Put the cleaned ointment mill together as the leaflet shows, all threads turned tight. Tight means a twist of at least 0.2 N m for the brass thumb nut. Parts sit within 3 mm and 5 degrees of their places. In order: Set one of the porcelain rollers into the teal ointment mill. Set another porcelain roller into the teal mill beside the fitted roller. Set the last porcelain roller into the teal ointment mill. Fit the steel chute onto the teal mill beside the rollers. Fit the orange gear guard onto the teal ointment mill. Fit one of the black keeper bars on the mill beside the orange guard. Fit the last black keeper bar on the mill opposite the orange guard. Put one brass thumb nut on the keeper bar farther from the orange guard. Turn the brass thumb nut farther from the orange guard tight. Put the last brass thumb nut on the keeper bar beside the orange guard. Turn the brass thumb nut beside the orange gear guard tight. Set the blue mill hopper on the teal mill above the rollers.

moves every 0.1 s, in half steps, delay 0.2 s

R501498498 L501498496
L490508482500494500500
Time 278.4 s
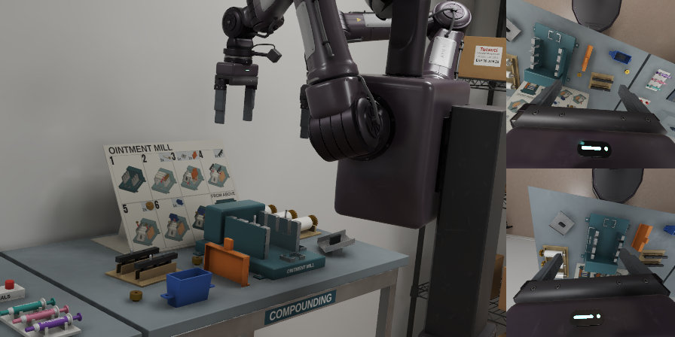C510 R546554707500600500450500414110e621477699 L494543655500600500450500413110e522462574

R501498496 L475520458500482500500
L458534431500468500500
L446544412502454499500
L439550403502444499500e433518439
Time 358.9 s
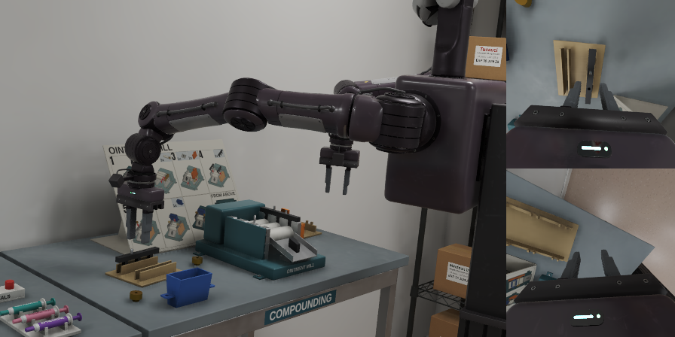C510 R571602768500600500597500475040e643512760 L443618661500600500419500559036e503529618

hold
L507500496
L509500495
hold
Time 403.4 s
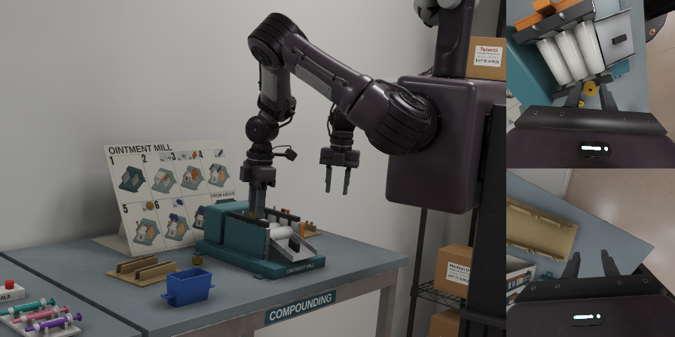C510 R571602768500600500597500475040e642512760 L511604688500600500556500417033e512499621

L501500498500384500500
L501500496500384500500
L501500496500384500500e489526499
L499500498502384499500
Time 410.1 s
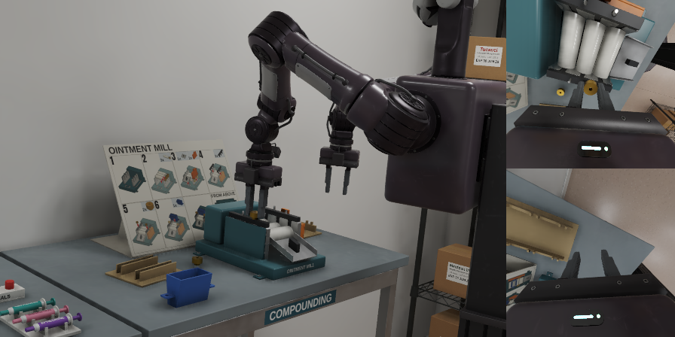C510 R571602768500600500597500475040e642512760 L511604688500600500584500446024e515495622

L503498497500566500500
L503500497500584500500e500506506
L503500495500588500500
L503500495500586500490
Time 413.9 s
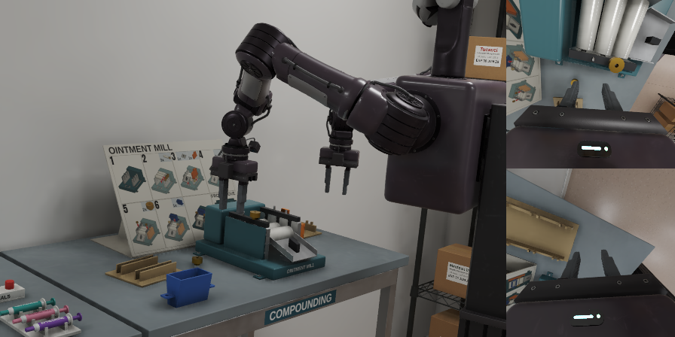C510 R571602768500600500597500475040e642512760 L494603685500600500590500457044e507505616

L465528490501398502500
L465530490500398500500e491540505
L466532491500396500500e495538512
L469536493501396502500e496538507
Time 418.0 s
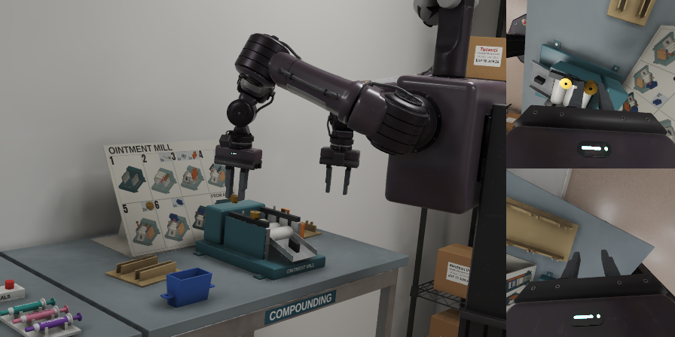C510 R571602768500600500597500475040e642512760 L503594695499600500405499530024e511504624

L601492545502420499500e538494555
L587510538500432500500e535506552
L566528530500446500500e525522547
L539536517502466499500e512528532
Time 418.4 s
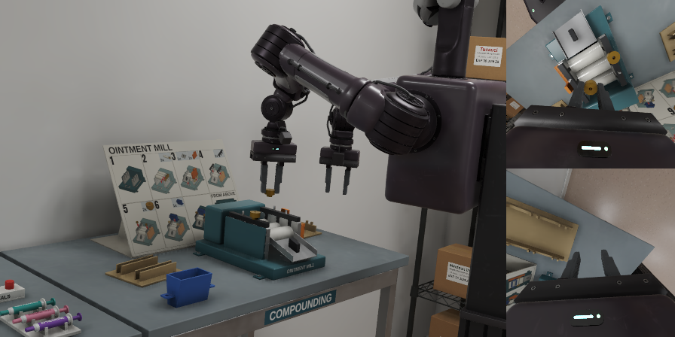C510 R571602768500600500597500475040e642512760 L525592706499600500405499468024e519501635

L514536504502484499500
L501522496
L500506494500498500500
hold
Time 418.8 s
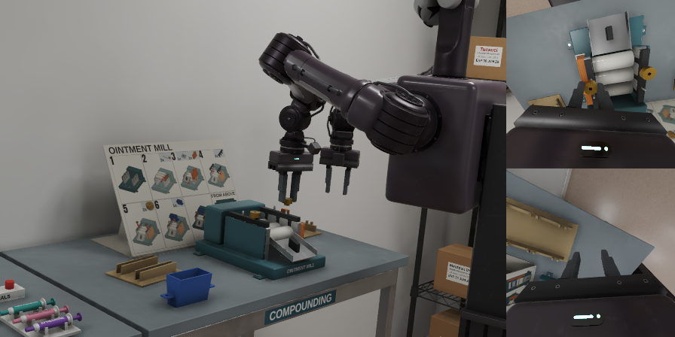C510 R571602768500600500597500475040e642512760 L532600709500600500414500448024e520506639

hold
hold
L499500498
hold
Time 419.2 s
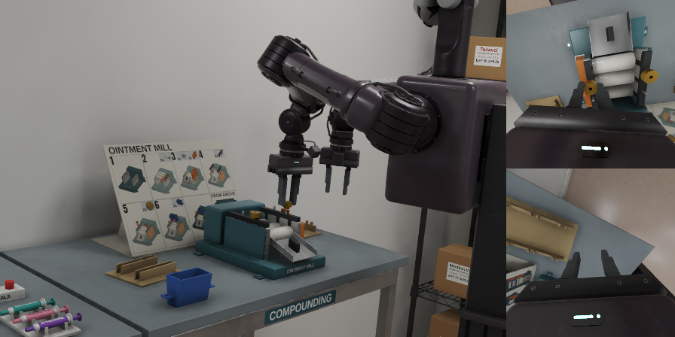C510 R571602768500600500597500475040e642512760 L532600709500600500415499448024e520506639

L501502498
L501506498
L501508496
L501506496
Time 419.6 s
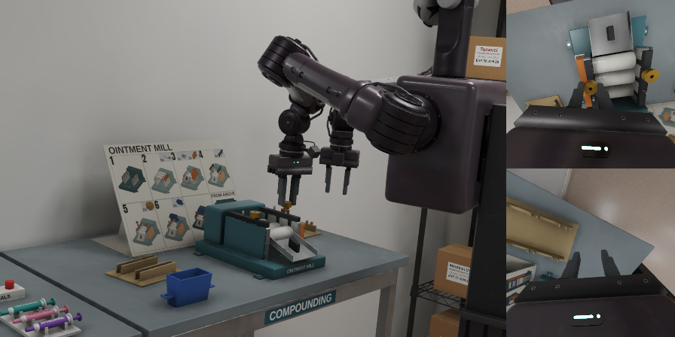C510 R571602768500600500597500475040e642512760 L532601709500600500415500448024e520507640

L501506496
L501506496
L501504498
L501502498
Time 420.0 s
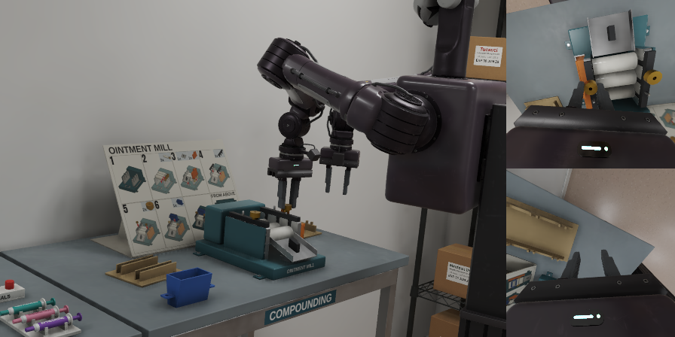C510 R571602768500600500597500475040e642512760 L532603709500600500415500448024e520508640

hold
hold
L501502498502550499500
L501502498502600499500e516476506
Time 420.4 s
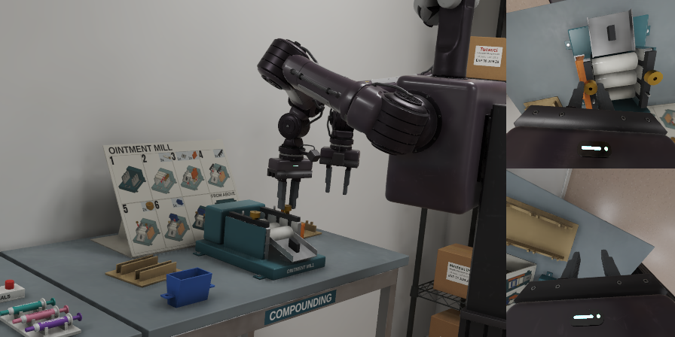C510 R571602768500600500597500475040e642512760 L532603709500600500415499448024e520508640

L501502498500616500500
L501502498500618500500
L501502498500618500500e526470509
L501502498500618500500
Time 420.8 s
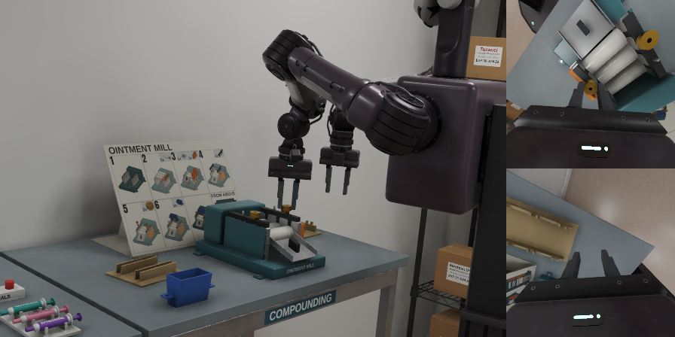C510 R571602768500600500597500475040e642512760 L532603709500600500403500526024e523502640

L501502498500618500500
L501502498500618500500
L503502497500618500500e511496507
L503502497500618500500e499508504
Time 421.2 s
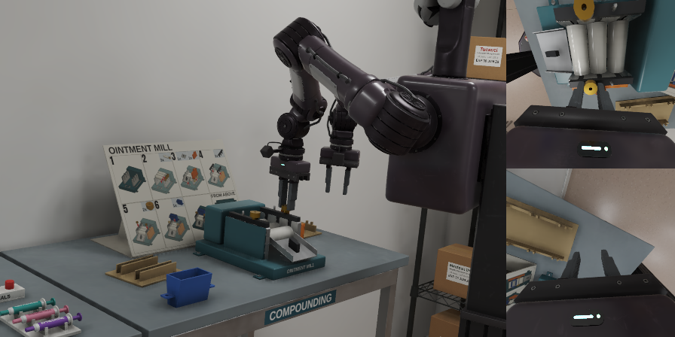C510 R571602768500600500597500475040e642512760 L532603709500600500460500592024e529495641

L503502497500618500500e502506506
L503502497500618500500e506502506
L503502497500618500500e501504504
L503502495500618500500e499508504
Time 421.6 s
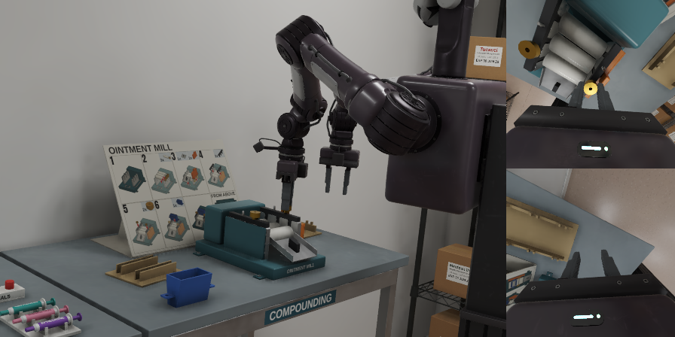C510 R571602768500600500597500475040e642512760 L532603709500600500546500589024e529495641

L503502495500618500500e499506504
L503502495500618500500e502504506
L503502495500618500500e502506506
L501502496500618500500e502508506
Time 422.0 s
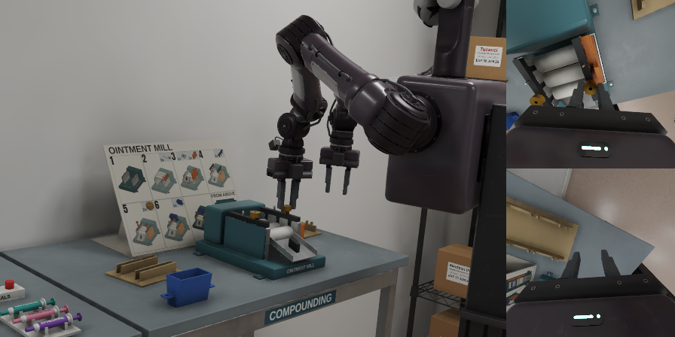C510 R571602768500600500597500475040e642512760 L532603709500600500598500519024e529495641

L501502496500618500500e502506506
L501502496500618500500e500506506
L501502496500616500500e502506506
L501502496500618500500e504504505
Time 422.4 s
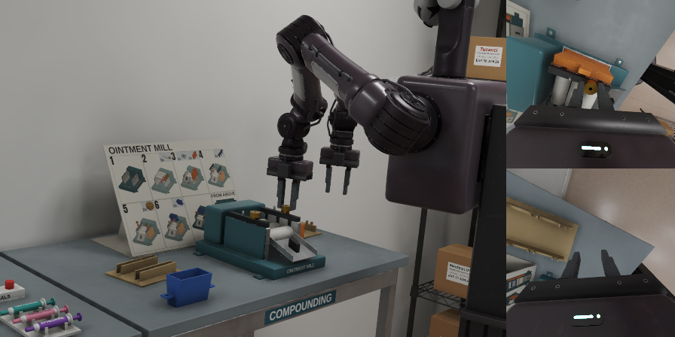C510 R571602768500600500597500475040e642512760 L532603709500600500576500435024e529495641

L501502496500618500500e506502506
L501502496500608500500
L501502496500568500500
hold
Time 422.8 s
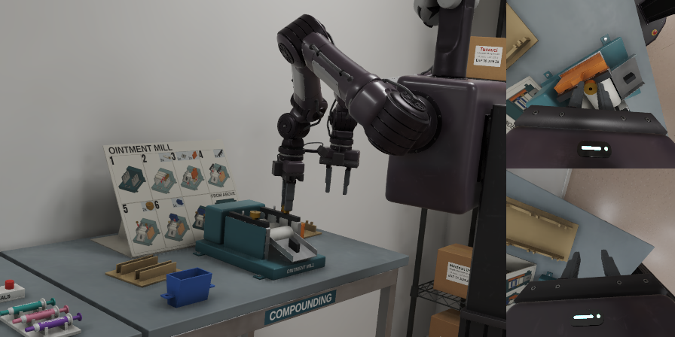C510 R571602768500600500597500475040e642512760 L532603709500600500500500400024e530494642

L501502496500504500500
hold
L501498496
hold
hold
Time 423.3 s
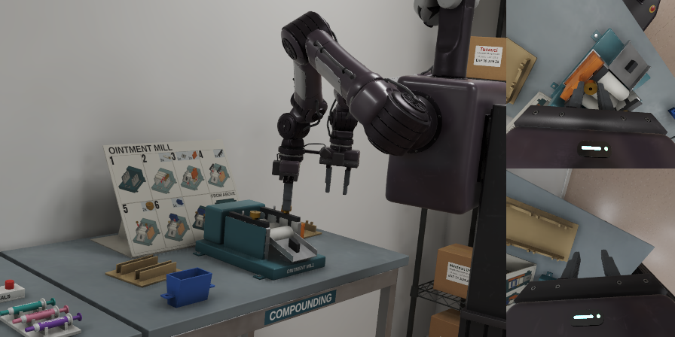C510 R571602768500600500597500475040e642512760 L532603709500600500489500401024e531493642

hold
L501498496500500500510
L501498496500500500509
hold
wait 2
